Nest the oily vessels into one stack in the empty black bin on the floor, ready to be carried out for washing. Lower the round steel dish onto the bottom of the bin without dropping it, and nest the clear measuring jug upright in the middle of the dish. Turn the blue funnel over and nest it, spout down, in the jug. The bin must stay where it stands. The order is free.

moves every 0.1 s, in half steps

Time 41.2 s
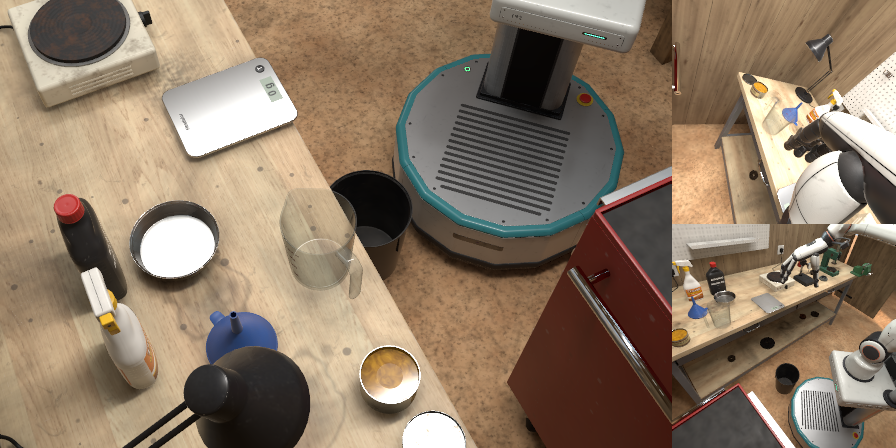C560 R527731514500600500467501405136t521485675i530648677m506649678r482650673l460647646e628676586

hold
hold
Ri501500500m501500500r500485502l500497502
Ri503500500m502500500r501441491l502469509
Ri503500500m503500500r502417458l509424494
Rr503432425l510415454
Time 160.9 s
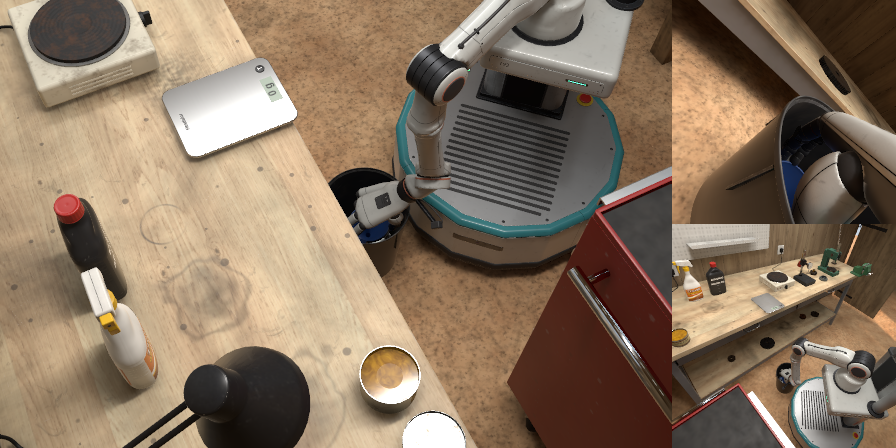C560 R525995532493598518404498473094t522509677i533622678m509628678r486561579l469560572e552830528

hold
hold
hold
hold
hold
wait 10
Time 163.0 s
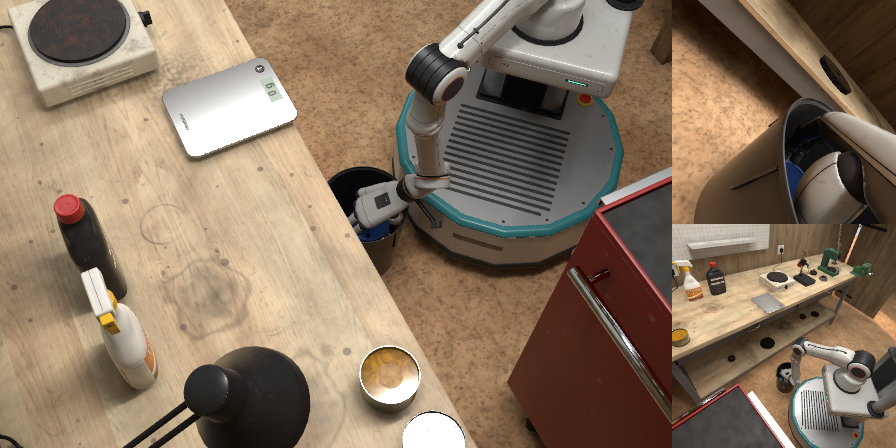C560 R525995532493598518404498472098t521507677i533623678m510630678r486561579l469560572e552829528

Rt501496500i500505500m500503500
Rt501490500i500511500m500507500r500500504l501498505
Rt501489500m499505500r500498505l500498504
R503496501t501490499m499502499r500497510l501497508
R503484501m500499500r500499506l500499505
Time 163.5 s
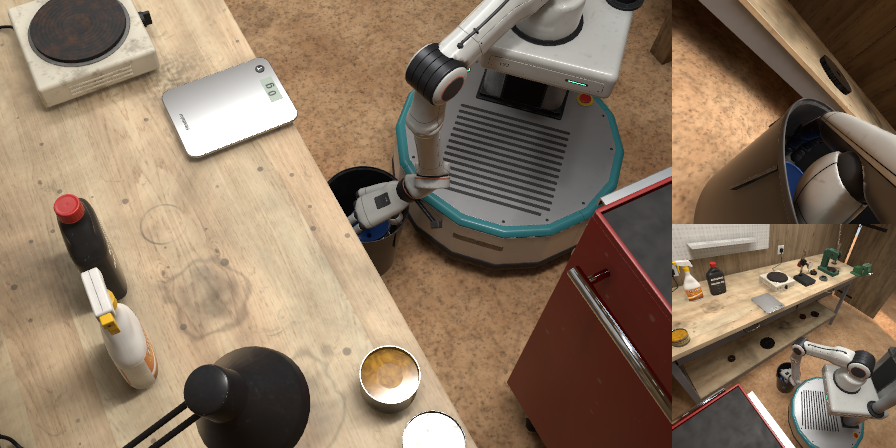C560 R525995532493598518404498472116t521498677i533634678m509637678r486558585l469557577e552829528

R500466500m500499500r500500505l500500504
R498442501497500499500m500499500r500500503l500500502
R495420504495500498500r500500503l501500502
R493404509492500497500t500499500r500500503l501500502
R494394511487500494500t500503500r500499502l501500502
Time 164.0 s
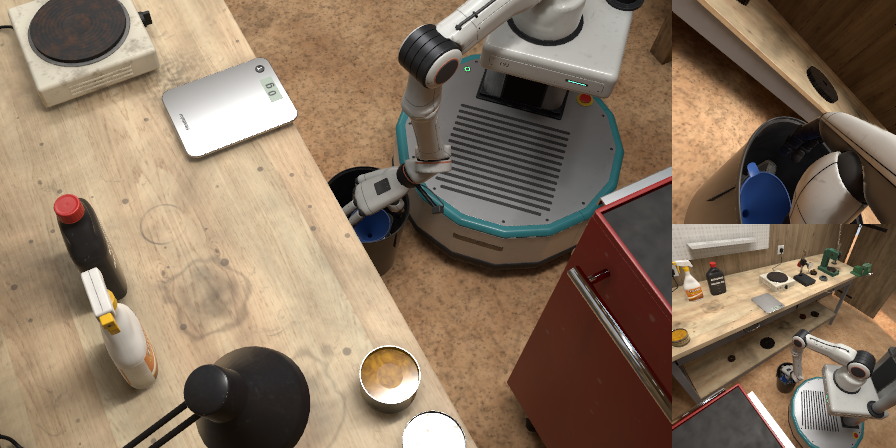C560 R525978533494599514404498472120t522493676i533634678m509635678r486558592l469556583e546813529

R493390509485500495500t499504501
R490388506487502494500t499503500r500499501l500499501
R489388504486502492500l500499501
R491390504486500492500t500501500
R497394508487500494500
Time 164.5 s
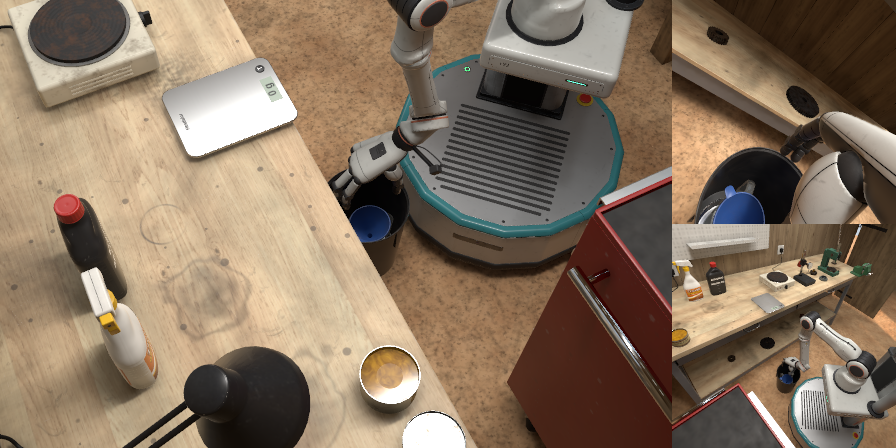C560 R523948534499600501404499473116t521497677i533634678m509635678r486557594l470555585e540783539

R502398510487500494500
R505416513490500495500
R506436510492500497500
R504466505
R501488502
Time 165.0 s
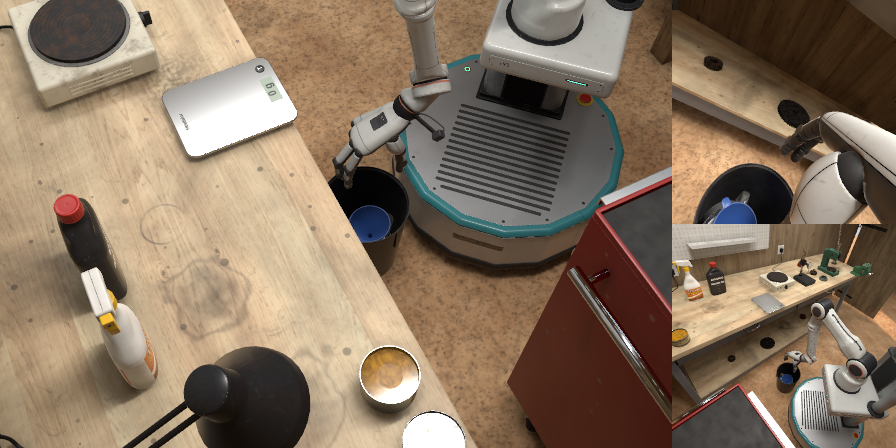C560 R524929536501600493404499473116t521498677i533634678m509635678r486557594l470555585e543763549

hold
hold
hold
hold
hold
